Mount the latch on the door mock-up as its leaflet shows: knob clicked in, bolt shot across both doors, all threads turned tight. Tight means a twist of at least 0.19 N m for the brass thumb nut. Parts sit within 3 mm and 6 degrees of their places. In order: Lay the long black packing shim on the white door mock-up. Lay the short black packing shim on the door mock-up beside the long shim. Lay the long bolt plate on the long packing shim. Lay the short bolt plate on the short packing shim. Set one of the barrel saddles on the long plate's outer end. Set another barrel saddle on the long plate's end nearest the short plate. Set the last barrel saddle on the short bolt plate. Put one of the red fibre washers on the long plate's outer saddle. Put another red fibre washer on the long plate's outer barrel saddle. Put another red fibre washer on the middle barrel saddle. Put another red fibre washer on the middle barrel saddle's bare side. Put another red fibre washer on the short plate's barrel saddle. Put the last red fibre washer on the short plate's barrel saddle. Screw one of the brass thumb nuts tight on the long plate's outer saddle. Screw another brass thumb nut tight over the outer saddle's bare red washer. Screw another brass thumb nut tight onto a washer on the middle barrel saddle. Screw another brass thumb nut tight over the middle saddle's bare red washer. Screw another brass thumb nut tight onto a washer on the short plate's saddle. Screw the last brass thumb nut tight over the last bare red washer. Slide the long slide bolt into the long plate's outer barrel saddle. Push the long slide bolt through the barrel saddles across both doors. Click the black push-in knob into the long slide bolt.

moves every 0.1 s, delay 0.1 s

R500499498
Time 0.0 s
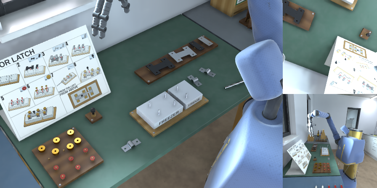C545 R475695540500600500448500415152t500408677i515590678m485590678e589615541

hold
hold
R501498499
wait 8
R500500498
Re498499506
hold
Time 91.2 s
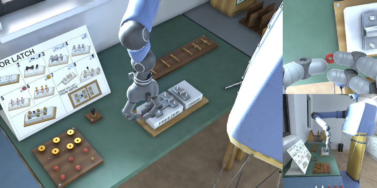C545 R506755478499600500587500549004t500485659i515515662m485507658e531620573

R532506523500490500500e529499523
R525508517501491499500e522502518
R515509511501493499500e514504510
R507509504
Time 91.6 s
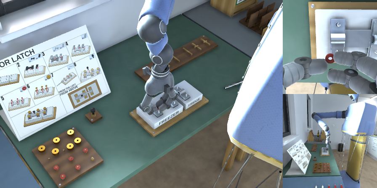C545 R519758488500600500579500561004t500485659i515515661m485507658e540621580

R502505501500498500500
R501501499
hold
hold
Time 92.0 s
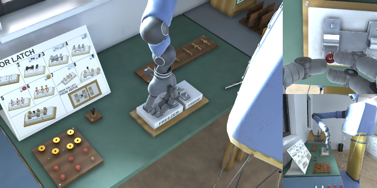C545 R520761489500600500578500563004t500485659i515515661m485507658e541622580

hold
R500500499
hold
R501501499
R501502499
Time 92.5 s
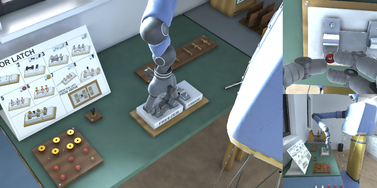C545 R520761489500600500578500563004t500485659i515515661m485507658e541622580

R500503499
R500504499
R500504498
R500504498
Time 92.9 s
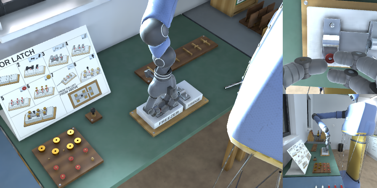C545 R520763489500600500578500563004t500484659i515515661m485507658e541624580

R501504498
R501504499
hold
hold
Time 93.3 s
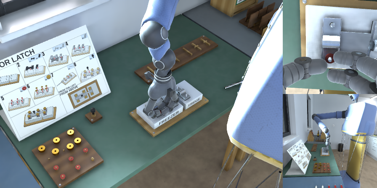C545 R520765489500600500578500563004t500484659i515515661m485507658e541625580

hold
Rt500502499i500496498
Rt500500499i500499500
Rt500498500i500502500m500502500
Rt500497500i500503500m500503500
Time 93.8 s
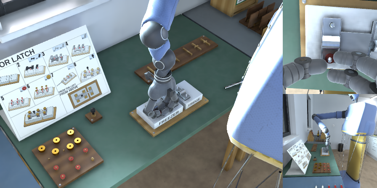C545 R520765489500600500578500563004t500484659i515515661m485507658e541625580

Rt500495500i500505500m500505500
Rt500498500i500502499m500508501
hold
Ri500499499m500505502
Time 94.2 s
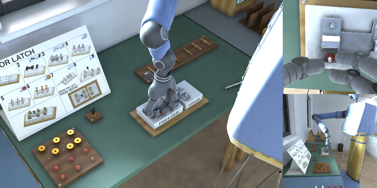C545 R520765489500600500578500563013t500480659i515518661m485513659e541625580

Rm500503501
hold
hold
hold
R500490498t500498500i500502500m500503500
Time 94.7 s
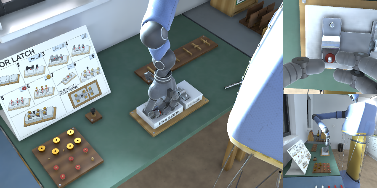C545 R520765489500600500578500563014t500481659i515518660m485517660e541625580

R498482497500501500500
R487477492500505500500
R474478485500510500500
R462484478500520499500e473490480
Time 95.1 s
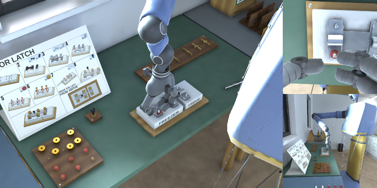C545 R514757486499600499582501557018t500479659i515519660m485520660e538620578

R455491475501530499500
R451495474501539500500
R453497474500543500500
R453498474500545500500
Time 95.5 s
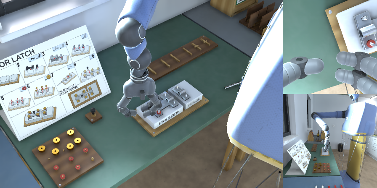C545 R494755476501600500600499508018t500479659i515519660m485520660e525622567

R454498474500545500500e478515474
R453499474500545501500e478512473
R452501474500545501500
R453503474500545501500
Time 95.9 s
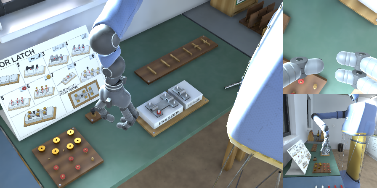C545 R474755465501600500583499445018t500479659i515519660m485520660e515627555

R454506475501545500500e478511468
R456512475501545500500e476507464
R459516477501545501500e481514466
R470522483500542501500e491527475
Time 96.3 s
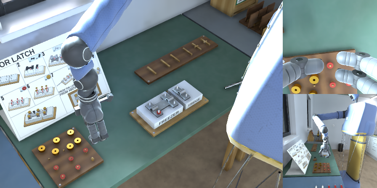C545 R455760455501600500532500405018t500479659i515519660m485520660e506633540

R480524489500537501500e498530483
R490521494500527501500
R497515498500516501500
R500508499500508501500
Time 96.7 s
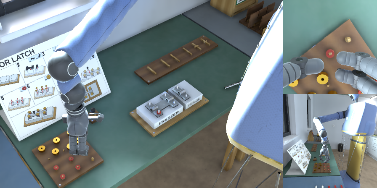C545 R449769452501600500491500400018t500479659i515519660m485520660e506643534

hold
hold
R501499499
hold
R500501499
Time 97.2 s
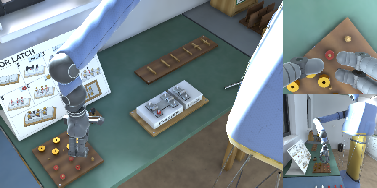C545 R449770452500600500489500401018t500479659i515519660m485520660e506644534

R500503499
R500506499
R500507499
R500506499
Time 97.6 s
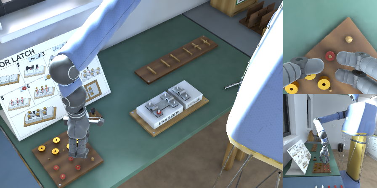C545 R449772452500600500489500401018t500479659i515519660m485520660e506645534

R501505499
R501503499
R501502499
hold
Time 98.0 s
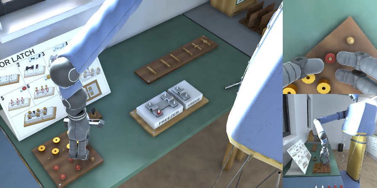C545 R449774452500600500489500401018t500479659i515519660m485520660e506646534

Rt500506500i500495500m500495500
hold
Rt500506500i500495500m500495500
Rt500504500i500494500m500495500
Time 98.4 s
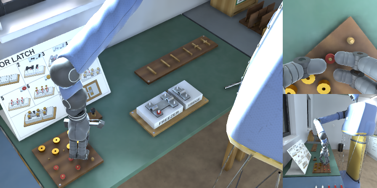C545 R449774452500600500489500401009t500484659i515515661m485515660e506647534

Rt500499499i500499499m500495500
Rt500498499i500499499m500495500
Rm500495500
Rt500501500m500500499
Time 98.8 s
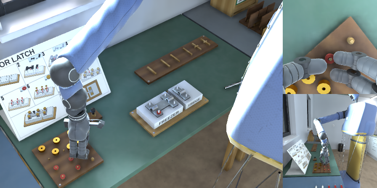C545 R449774452500600500489500401007t500483658i515515660m485510660e506647534

Rt500503499i500498499m500500499
Rt500505498i500496498m500499498
Rt500505498i500495498m500497499
hold
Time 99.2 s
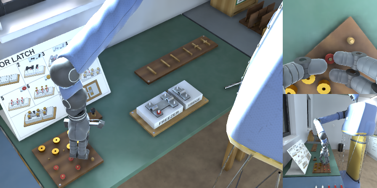C545 R449774452500600500489500401005t500484659i515515661m485509659e506647534

Ri500494497
Rt500505498i500493497
Rm500499500
hold
